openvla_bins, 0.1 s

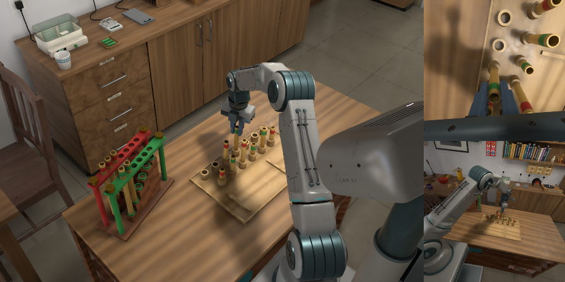R 90 -36 1466, 0 72 69, 88 33 -34, 17. Base. Camera 1119, 0 -72 -69

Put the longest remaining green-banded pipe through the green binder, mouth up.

128 127 127 128 128 128 25 128 128 128
